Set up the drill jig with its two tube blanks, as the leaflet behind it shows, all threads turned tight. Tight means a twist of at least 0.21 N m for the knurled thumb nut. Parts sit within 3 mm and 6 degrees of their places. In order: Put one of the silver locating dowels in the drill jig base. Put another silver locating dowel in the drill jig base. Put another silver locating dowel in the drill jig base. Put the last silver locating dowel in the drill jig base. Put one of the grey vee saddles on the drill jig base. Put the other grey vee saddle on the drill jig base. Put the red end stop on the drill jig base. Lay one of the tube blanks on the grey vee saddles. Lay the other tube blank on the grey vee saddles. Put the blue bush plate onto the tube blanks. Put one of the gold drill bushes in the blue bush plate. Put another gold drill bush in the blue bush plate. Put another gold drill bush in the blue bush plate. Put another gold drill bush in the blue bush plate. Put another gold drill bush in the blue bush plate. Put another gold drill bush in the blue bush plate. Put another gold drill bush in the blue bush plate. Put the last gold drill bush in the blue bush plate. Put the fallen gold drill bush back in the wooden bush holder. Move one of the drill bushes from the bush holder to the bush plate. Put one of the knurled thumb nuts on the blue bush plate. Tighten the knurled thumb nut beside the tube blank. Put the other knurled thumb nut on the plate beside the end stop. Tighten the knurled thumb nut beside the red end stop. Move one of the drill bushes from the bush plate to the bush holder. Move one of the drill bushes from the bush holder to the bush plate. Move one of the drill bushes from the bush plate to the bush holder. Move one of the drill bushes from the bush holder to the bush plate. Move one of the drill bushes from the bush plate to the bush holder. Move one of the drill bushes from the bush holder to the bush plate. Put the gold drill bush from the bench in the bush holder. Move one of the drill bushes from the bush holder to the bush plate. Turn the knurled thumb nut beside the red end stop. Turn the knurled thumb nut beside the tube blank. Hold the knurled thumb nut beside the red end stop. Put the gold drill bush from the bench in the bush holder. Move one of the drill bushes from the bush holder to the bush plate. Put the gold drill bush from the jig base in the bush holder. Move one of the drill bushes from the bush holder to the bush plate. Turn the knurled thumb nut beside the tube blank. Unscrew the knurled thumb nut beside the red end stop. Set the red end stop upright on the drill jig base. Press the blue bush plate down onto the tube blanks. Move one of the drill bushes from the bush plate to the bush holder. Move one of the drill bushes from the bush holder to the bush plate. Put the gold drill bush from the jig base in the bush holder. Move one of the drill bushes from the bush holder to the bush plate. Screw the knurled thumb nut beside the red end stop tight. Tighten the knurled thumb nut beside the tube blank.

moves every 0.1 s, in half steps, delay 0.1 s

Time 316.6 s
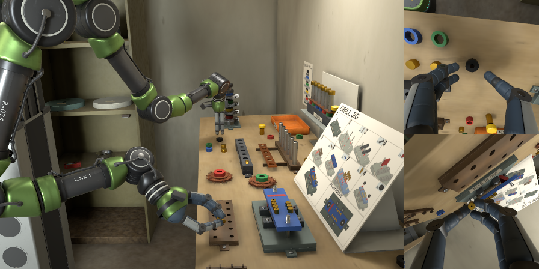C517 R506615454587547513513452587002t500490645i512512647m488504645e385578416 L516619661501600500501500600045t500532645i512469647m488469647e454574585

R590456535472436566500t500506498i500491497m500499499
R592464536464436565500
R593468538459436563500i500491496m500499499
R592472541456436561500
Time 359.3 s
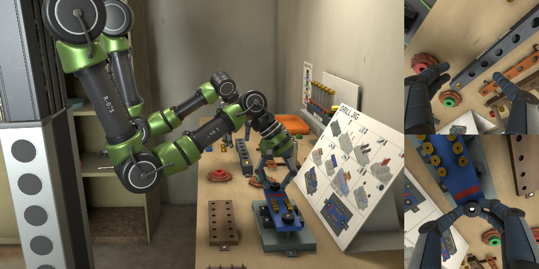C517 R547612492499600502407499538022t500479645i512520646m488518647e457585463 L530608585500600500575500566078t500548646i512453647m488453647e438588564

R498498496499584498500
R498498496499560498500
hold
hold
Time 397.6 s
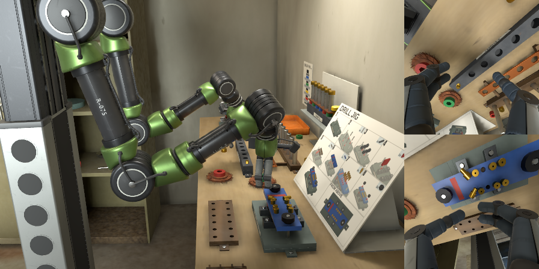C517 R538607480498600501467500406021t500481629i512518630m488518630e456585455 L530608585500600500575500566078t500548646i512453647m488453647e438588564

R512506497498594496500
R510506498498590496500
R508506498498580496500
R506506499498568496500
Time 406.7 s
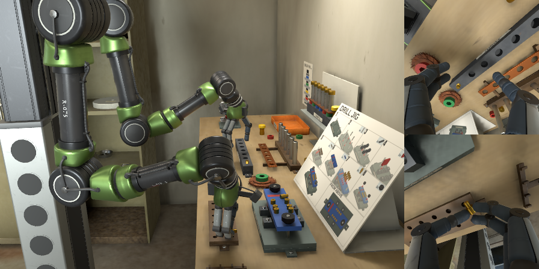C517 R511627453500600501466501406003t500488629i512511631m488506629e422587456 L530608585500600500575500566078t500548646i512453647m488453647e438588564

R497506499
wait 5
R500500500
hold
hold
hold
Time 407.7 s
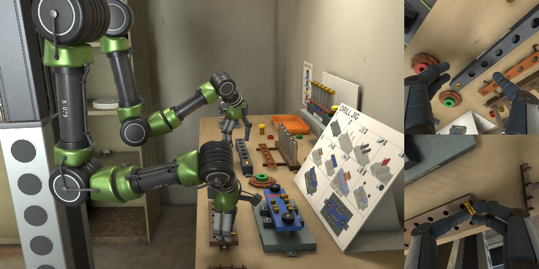C517 R511628453500600501468501405003t500488629i512511631m488506629e422587456 L530608585500600500575500566078t500548646i512453647m488453647e438588564

R498502501
R498506501
R497508499498500501500
R497510499
hold
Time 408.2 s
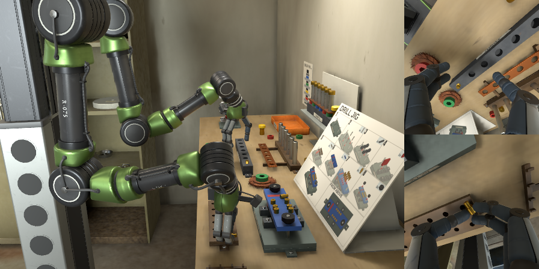C517 R511629453500600500468500405003t500488629i512511631m488506629e422587456 L530608585500600500575500566078t500548646i512453647m488453647e438588564

hold
hold
hold
Rt500501500i500498499
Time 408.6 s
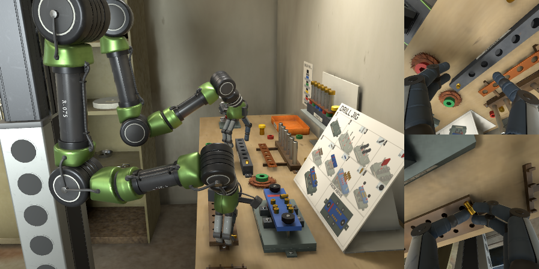C517 R511630453500600500468500405003t500488629i512510631m488506629e422587456 L530608585500600500575500566078t500548646i512453647m488453647e438588564

Rt500501500i500500501
Rt500498500i500502500m500502500
Rt500497500i500503500m500503500
Rt500496500i500504500m500505500
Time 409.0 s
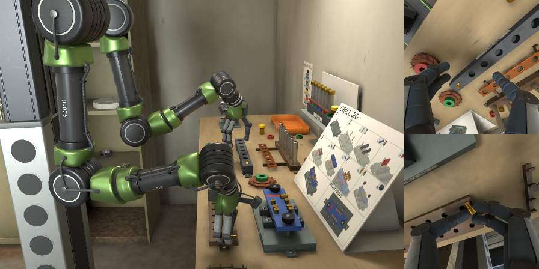C517 R511630453500600500468500405005t500487629i512512631m488507629e422587456 L530608585500600500575500566078t500548646i512453647m488453647e438588564

Rt500493500i500507500m500510501
Ri500505500m500509501
hold
Rt500499501
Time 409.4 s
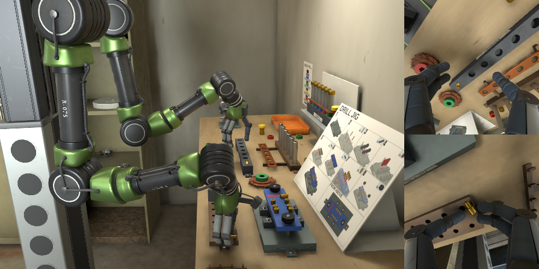C517 R511630453500600500468500405019t500481629i512518631m488516630e422587456 L530608585500600500575500566078t500548646i512453647m488453647e438588564

hold
Rm500501500
hold
Rt500499500
hold
R497496499
R498488501
R498480501
R498474501
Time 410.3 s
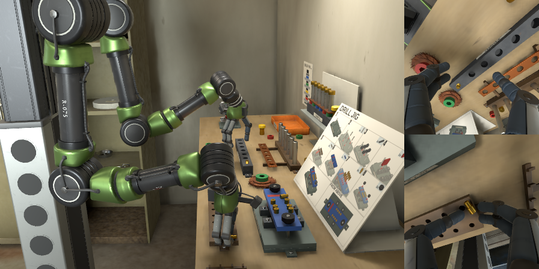C517 R511630453500600500468500405021t500480629i512518631m488518631e422587456 L530608585500600500575500566078t500548646i512453647m488453647e438588564

R498472501
R499472498t500501500
R497476499
hold
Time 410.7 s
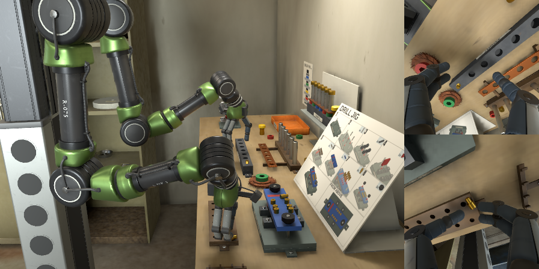C517 R511626453500600500468500405021t500480629i512518631m488518631e423588455 L530608585500600500575500566078t500548646i512453647m488453647e438588564

hold
hold
hold
Rt500499501
Rt500493507i500507506m500507506
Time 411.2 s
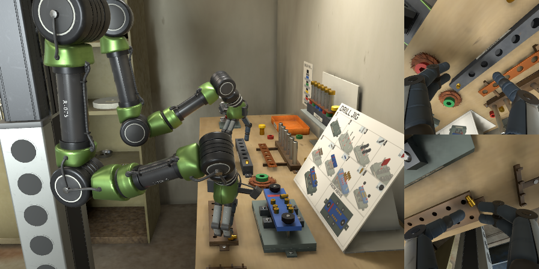C517 R511624453500600500468500405021t500481629i512518631m488518631e423588455 L530608585500600500575500566078t500548646i512453647m488453647e438588564

Rt500476516i500523515m500523515
Rt500458516i500543516m500542516
Rt500457509i500546508m500546509
hold
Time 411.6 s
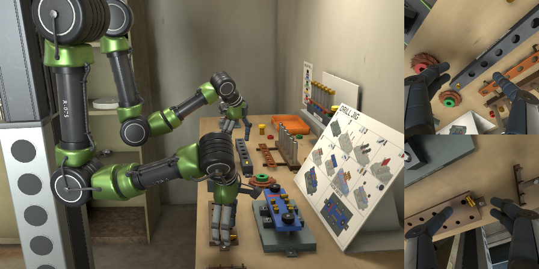C517 R511624453500600500468500405085t500448647i512551648m488550648e423588455 L530608585500600500575500566078t500548646i512453647m488453647e438588564

Rt500484498i500515498m500516498
hold
hold
R500490500499486503500t500503500i500496500m500496500
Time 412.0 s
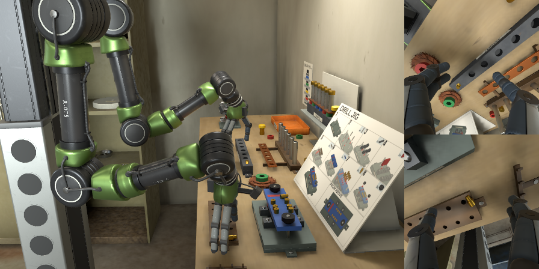C517 R511624453500600500468500405126t500425646i512574647m488574647e423588455 L530608585500600500575500566078t500548646i512453647m488453647e438588564

R508480503497472504500t500512500i500488500m500488500
R534466511492458497500
R562458519488450484500t500510499i500490499m500490499
R582456532482442471500t500510499i500490499m500490499
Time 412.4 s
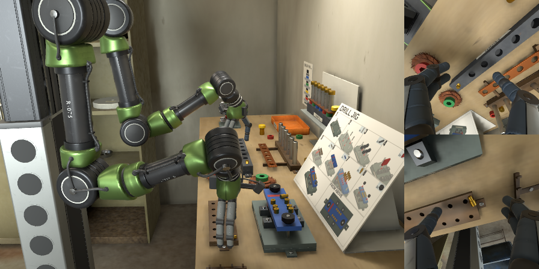C517 R513621453500600498481498402109t500436646i512562647m488562647e427588454 L530608585500600500575500566078t500548646i512453647m488453647e438588564

R583458545473436462500t500511500i500489500m500489500
R567464548465430459500t500511500i500488500m500488500
R548470546458428458500t500512500i500488500m500488500
R529472537453430460500t500511500i500488500m500488500
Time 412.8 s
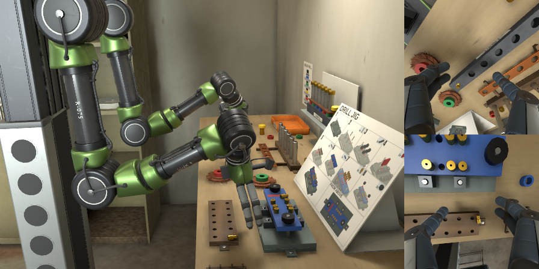C517 R526615459521597486513484402082t500449646i512549647m488549647e435588453 L530609585500600500575500566078t500548646i512453647m488453647e438588564

R515474528449430462500t500511500i500488500m500488500
R505474520446432466500t500512500i500488500m500488500
R497472512443432469500t500512500i500488500m500488500
R491468509441432473500t500512500i500488500m500488500
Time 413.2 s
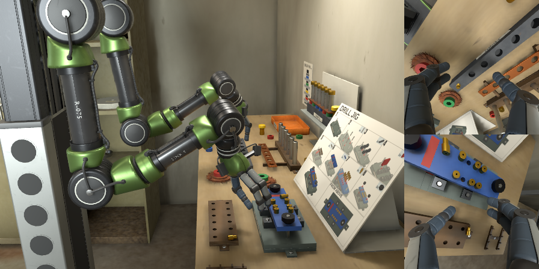C517 R529611463547585474541454421054t500464646i512534647m488534647e432588453 L530608585500600500575500566078t500548646i512453647m488453647e438588564

R485466505440434475500t500512500i500488500m500488500
R484464503440436480500t500513500i500488500m500488500
R485464501439438482500t500504499i500497499m500497499
R489468496437438488500t500503500i500497500m500497500
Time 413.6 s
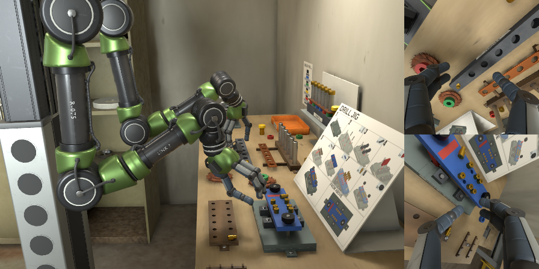C517 R528605464567568470555428458025t500478646i512520647m488521647e425588451 L530608585500600500575500566078t500548646i512453647m488453647e438588564

R491476495433438494500t500503500m500498500
R486486493432438501500t500506498i500496499m500495499
R476494491430438506500t500501500i500499500m500499500
R458506487431440513500t500503499i500497499m500497499
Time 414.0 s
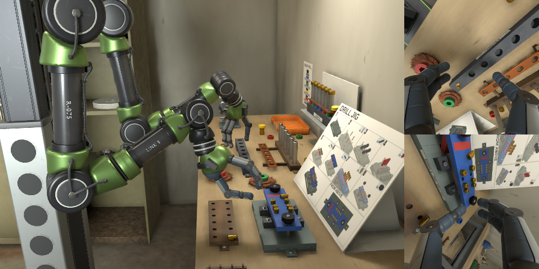C517 R527602463578556472559419504018t500482645i512518646m488518646e420587447 L530608585500600500575500566078t500548646i512453647m488453647e438588564

R439518478432442521500t500499501i500499501m500500501
R419536463437446530500t500502500i500499500m500498500
R405550448443452534500t500499501m500500501
R413556442452452529500
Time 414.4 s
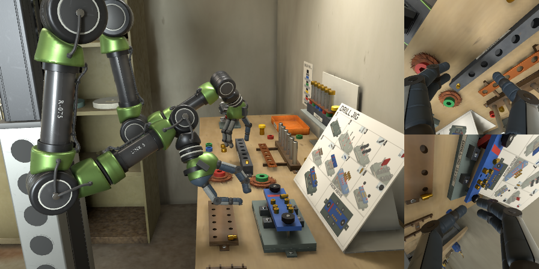C517 R520604461580555477559432544017t500483645i512517646m488517646e413585441 L530608585500600500575500566078t500548646i512453647m488453647e438588564

R432556441462448518500m500501500
R470550455475438503500
R498544472486430489500
R513536485495430480500
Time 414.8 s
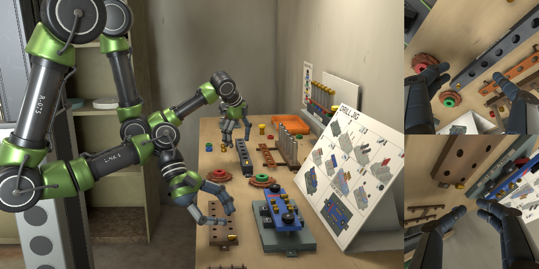C517 R509613452579560489546453576018t500482646i512517646m488517647e397579435 L530608585500600500575500566078t500548646i512453647m488453647e439588564

R514532493500438480500
R510528498500452482500
R506524499502468486500
R504516498502482490500
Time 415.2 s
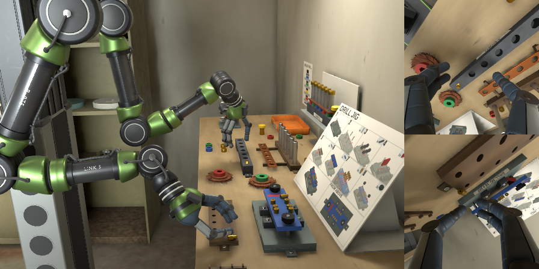C517 R511618451584553513517451586018t500482646i512517646m488517647e383573444 L530608585500600500575500566078t500548646i512453647m488453647e439588564

hold
R499504498
R499502498500498500500
hold
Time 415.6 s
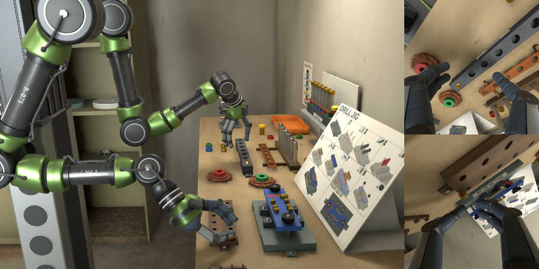C517 R512620451584550520509450586018t500482646i512517646m488517647e381572449 L530608585500600500575500566078t500548646i512453647m488453647e439588564

hold
R498498501
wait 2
R498508501
R497518499
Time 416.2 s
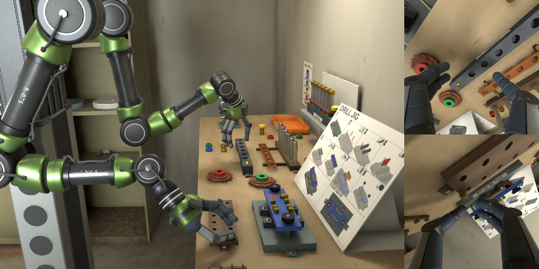C517 R512620451584550521508450586018t500482646i512517646m488517647e381572450 L530608585500600500575500566078t500548646i512453647m488453647e439588564

R497528499
R497530499
R497526499
R498518501
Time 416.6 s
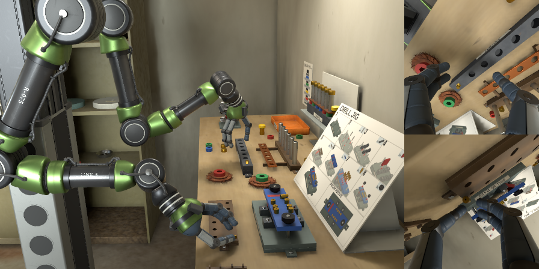C517 R512624451584550521508450586018t500482646i512517646m488517647e381572450 L530608585500600500575500566078t500548646i512453647m488453647e439588564

hold
hold
hold
hold
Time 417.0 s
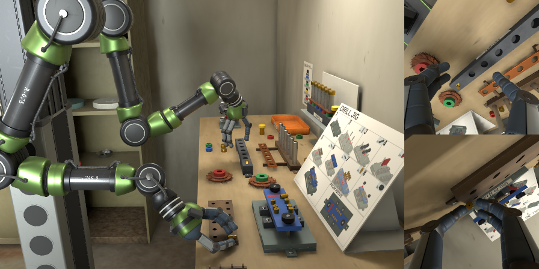C517 R511626451584550521508450586018t500482646i512517646m488517647e381572450 L530608585500600500575500566078t500548646i512453647m488453647e439588564

Rt500506500i500496501m500495500
hold
Rt500506500i500495500m500495500
Rt500506500i500494500m500495500
Rt500506500i500497500m500495500
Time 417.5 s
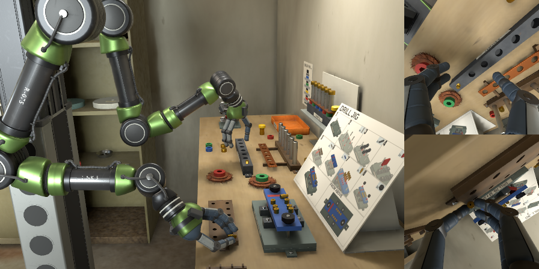C517 R511626451584550521508450586009t500487646i512513647m488513647e382573450 L530608585500600500575500566078t500548646i512453647m488453647e439588564

Rt500500499i500499499m500495500
Rm500495500
Rt500504499i500496499m500499500
Rt500508498i500494499m500498499
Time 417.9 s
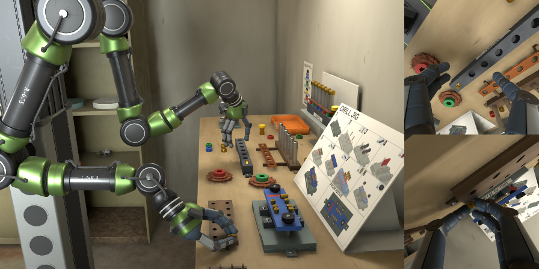C517 R511626451584550521508450586005t500488646i512513647m488507647e382573450 L530608585500600500575500566078t500548646i512453647m488453647e439588564

Rt500511497i500492498m500497498
Rt500509496i500490496
Ri500489496m500497499
Rt500507497m500498499
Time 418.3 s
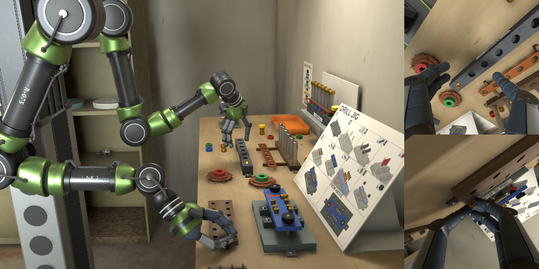C517 R511626451584550521508450586000t500492645i512514648m488504645e382573450 L530608585500600500575500566078t500548646i512453647m488453647e439588564

hold
hold
R497488499
R497478499
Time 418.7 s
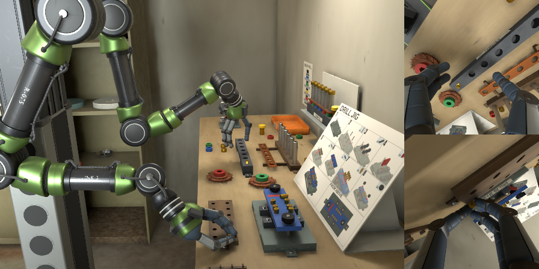C517 R511626451584550521508450586000t500492645i512514648m488503645e382573450 L530608585500600500575500566078t500548646i512453647m488453647e439588564

R497478499
hold
hold
hold
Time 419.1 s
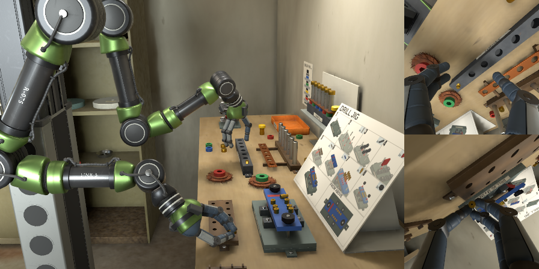C517 R511623451584550521508450586000t500492645i512514648m488503645e381572450 L530608585500600500575500566078t500548646i512453647m488453647e439588564

hold
Rt500506498i500488495m500503500
hold
hold
Ri500489496m500503500
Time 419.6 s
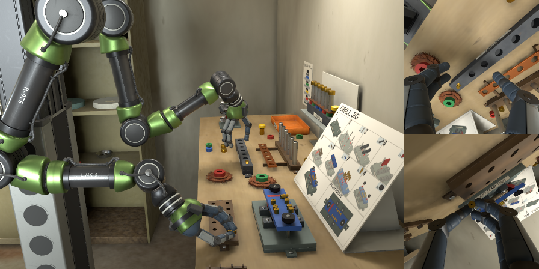C517 R511623451584550521508450586001t500492646i512514648m488506645e381572450 L530608585500600500575500566078t500548646i512453647m488453647e439588564

hold
Rm500503500
Rm500503500
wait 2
R502484499497492508500
R504470500493482519500
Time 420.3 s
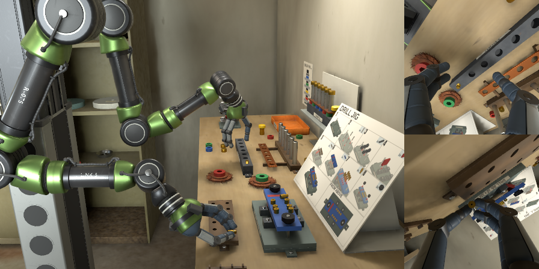C517 R511623451584550521508450586003t500492646i512514648m488510645e381572450 L530608585500600500575500566078t500548646i512453647m488453647e439588564

R512452503487468533500
R519444509480456547500
R529442515473446555500
R537444522467440557500
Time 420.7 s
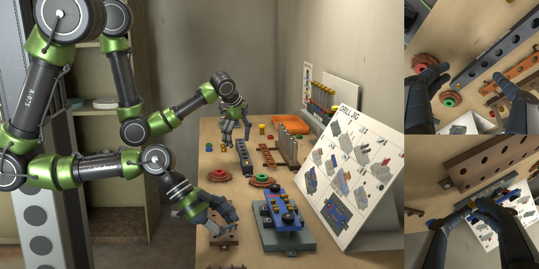C517 R513617452570565529502458591003t500492646i512514648m488510645e386575454 L530608585500600500575500566078t500548646i512453647m488453647e439588564

R542448529463438557500
R546454531458438555500
R549458534453438551500
R551464538450440548500
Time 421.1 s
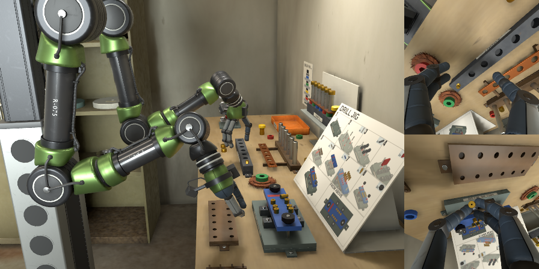C517 R519610456537588531482474595003t500492646i512514648m488510645e411585452 L530608585500600500575500566078t500548646i512453647m488453647e439588564

R553468541445440543500
R554472543443440538500
R554476543440440533500
R554480543438440527500
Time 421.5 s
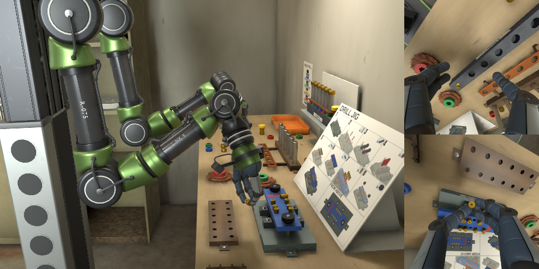C517 R526607460511598514459491591003t500492646i512514648m488510645e437588454 L530608585500600500575500566078t500548646i512453647m488453647e438588564

R554486543435440522500
R552492544434440515500
R550498545434440509500
R546506542435442504500
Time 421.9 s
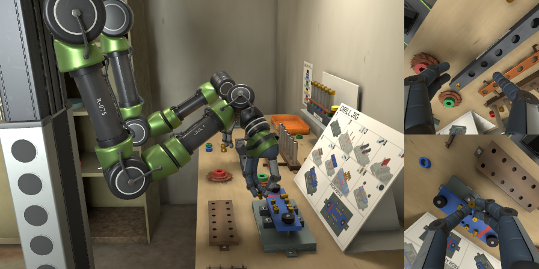C517 R535604467497597477430514569003t500492646i512514648m488510645e450586460 L530608585500600500575500566078t500548646i512453647m488453647e438588564

R539514535443448500500
R527522525453458498500
R514530516468470497500
R505534506
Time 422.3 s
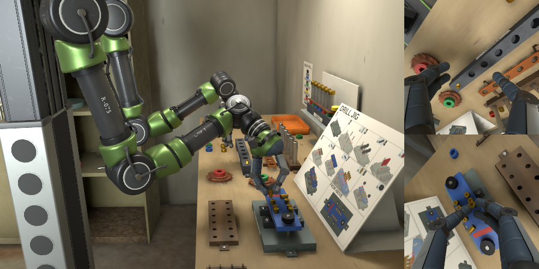C517 R542606471506586449414530541003t500492646i512514648m488510645e452586464 L530609585500600500575500566078t500548646i512453647m488453647e438588564

R501526502
hold
hold
Rm500505502
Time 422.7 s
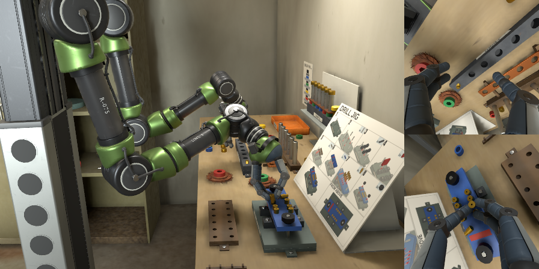C517 R542610472509583445412533535002t500492646i512514648m488509644e450586463 L530608585500600500575500566078t500548646i512453647m488453647e438588564

hold
hold
Rm500503500
hold
Rm500503500
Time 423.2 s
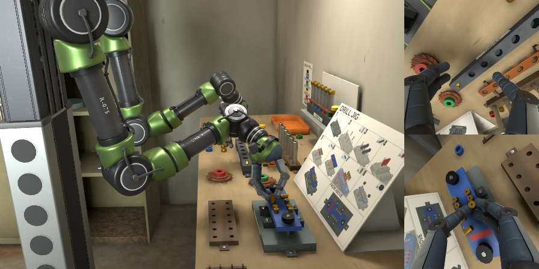C517 R542610472509583445412533535002t500492646i512514648m488509643e450586463 L530609585500600500575500566078t500548646i512453647m488453647e438588564

Rm500503500
Rm500503500
Rm500503500
R497500499m500503500
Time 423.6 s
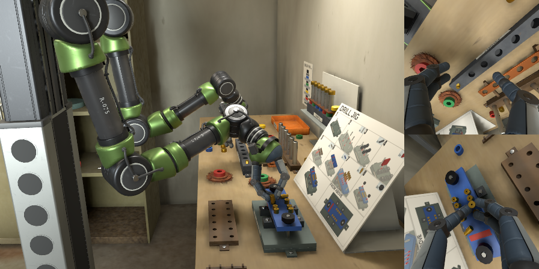C517 R542610472509583446412533535002t500492646i512514648m488509642e450586463 L530608585500600500575500566078t500548646i512453647m488453647e438588564

hold
hold
hold
hold
